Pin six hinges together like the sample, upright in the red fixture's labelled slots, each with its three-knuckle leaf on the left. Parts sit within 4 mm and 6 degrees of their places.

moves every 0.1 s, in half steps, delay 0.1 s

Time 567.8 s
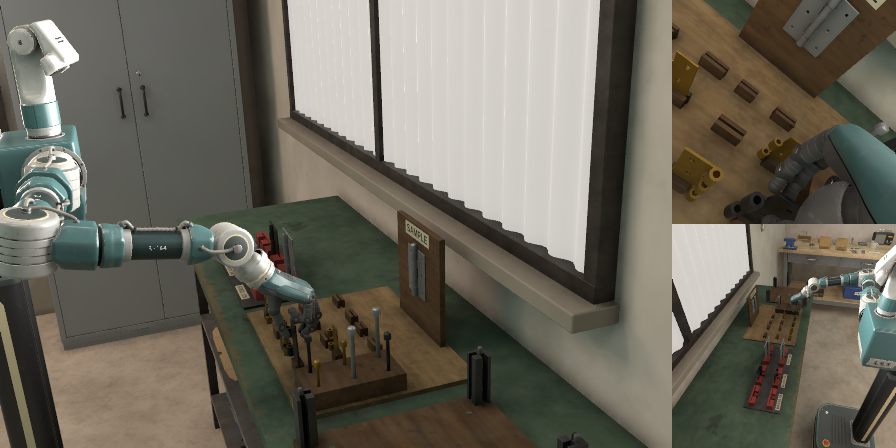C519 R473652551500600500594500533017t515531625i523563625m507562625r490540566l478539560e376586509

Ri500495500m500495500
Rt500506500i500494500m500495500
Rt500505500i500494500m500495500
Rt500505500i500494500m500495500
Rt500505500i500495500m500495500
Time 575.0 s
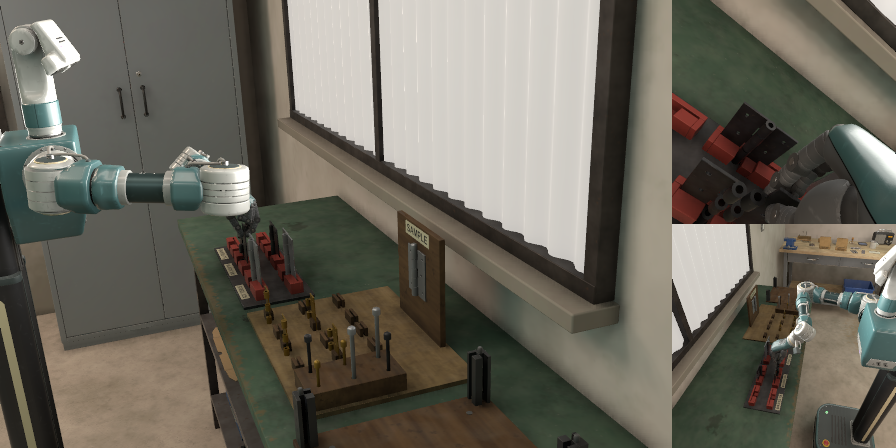C519 R433646676504600504594495533000t516541625i524554626m507553625r490543556l478542551e440592589

hold
hold
hold
hold
hold
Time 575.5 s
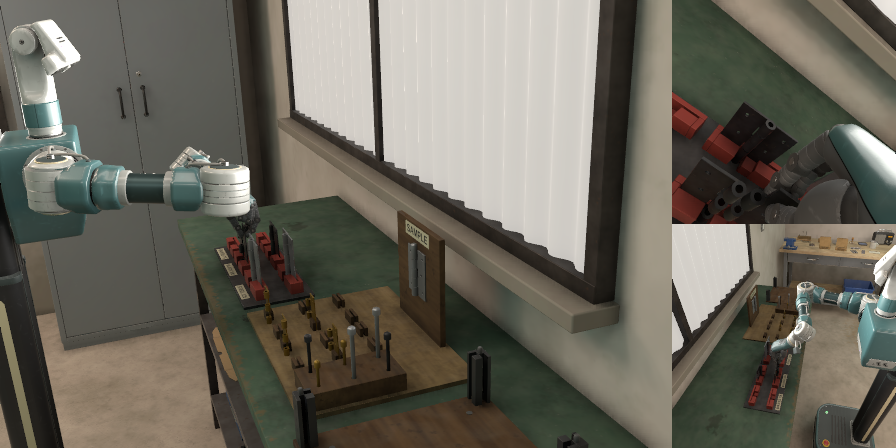C519 R433646676503600503594496533000t516540625i524554626m507553625r490543556l478542551e440593589

R497490503
R497482503
hold
R497494500
hold
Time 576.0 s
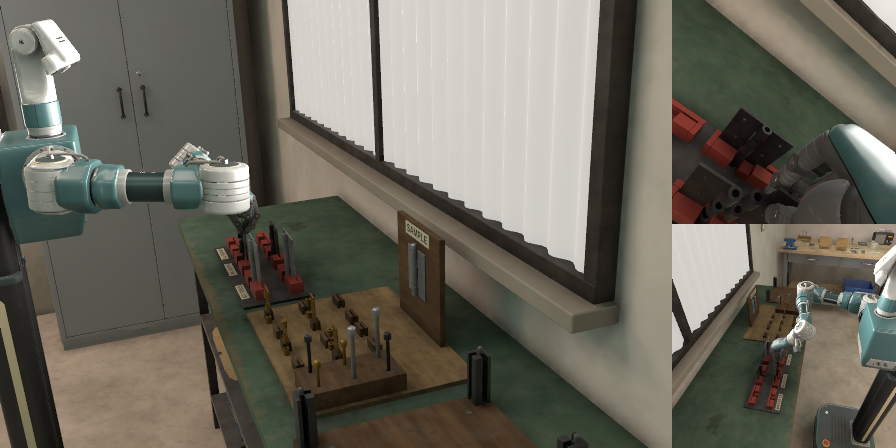C519 R433643676504600503594496533000t516540625i524554626m507553625r490543556l478542551e440591589

hold
hold
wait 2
Ri498492497m499493497
R497500500
hold
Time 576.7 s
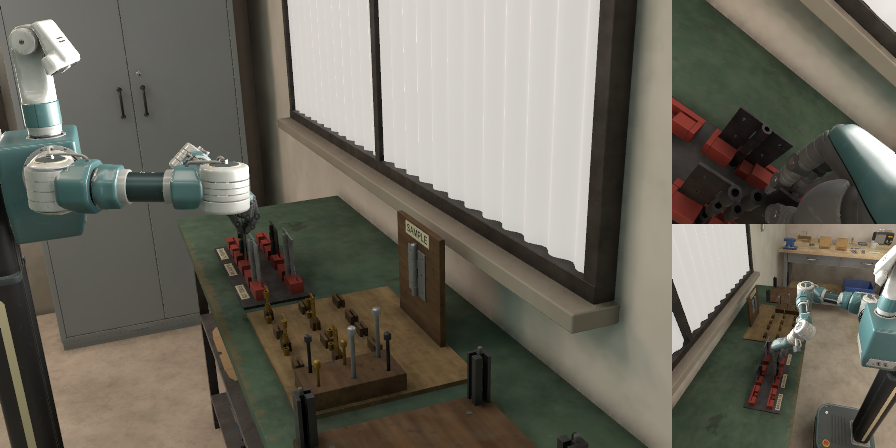C519 R433643676503600503594496533000t516540625i524554626m507553625r490543556l478542551e440591589

hold
hold
R497500500500498497500
R494504500498500496500
R494506500498500496500
R497508503
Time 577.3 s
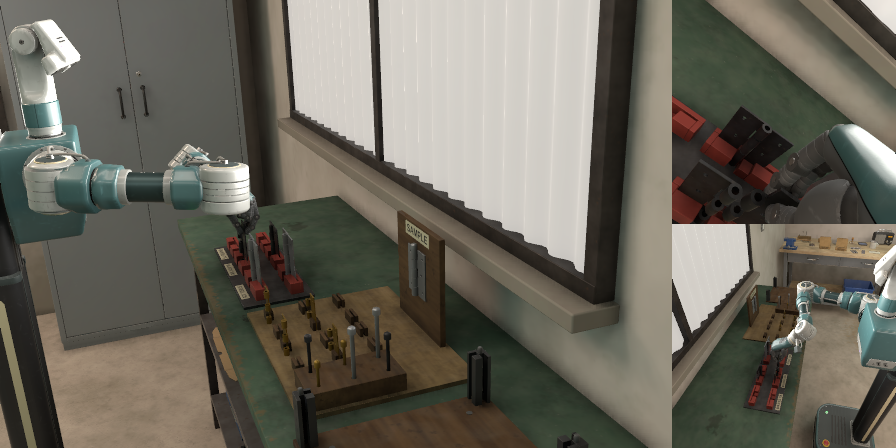C519 R432644676505600503594494534000t516540625i525554626m506554625r490543556l478542551e440592589

R500510503
R501512501
R499510501
R497510500
R496510502
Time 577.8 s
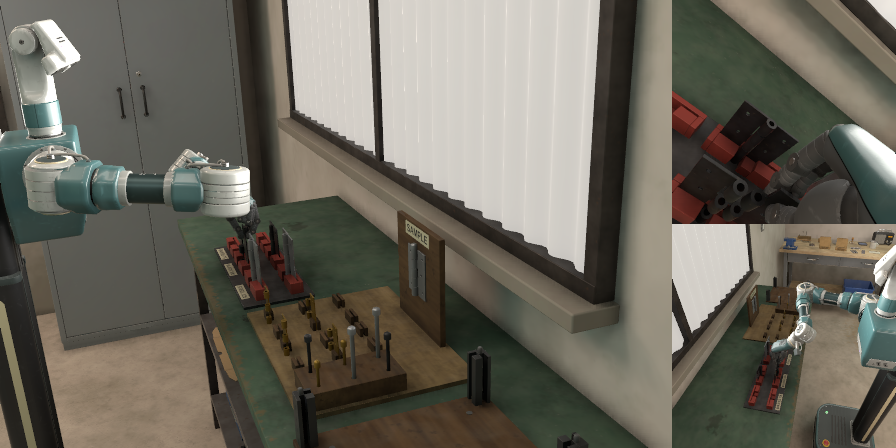C519 R433647676506600503594494534000t516540625i525554626m506554625r490543556l478542551e440594590

R497512500
R499512501
R499510501
R497510503
R496510502
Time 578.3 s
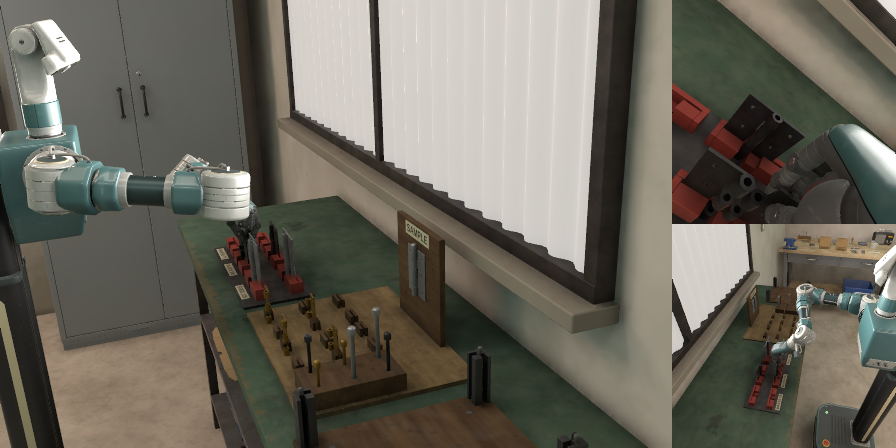C519 R433650676506600503594494534000t516540625i525554626m506554625r490543556l478542551e440595590

R497510500
R497510500
R499512501
R499510501
R497498500
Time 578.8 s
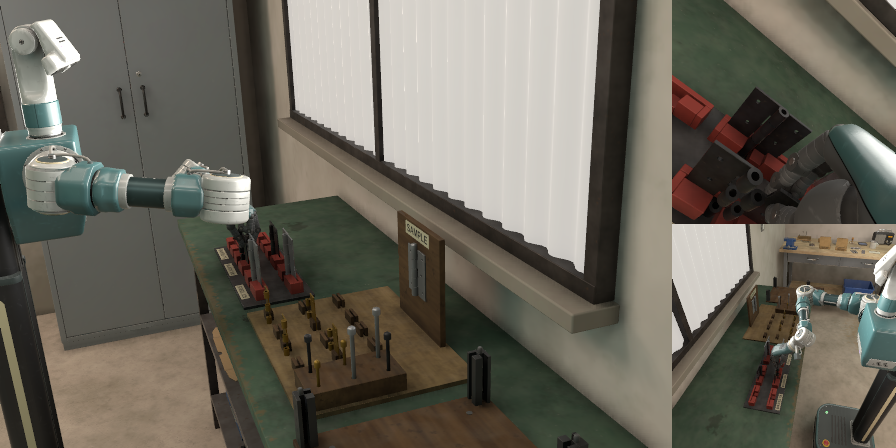C519 R433653676506600503594493534000t516540625i524553626m506553625r490543556l478542551e439597590

R497498500
hold
hold
hold
hold
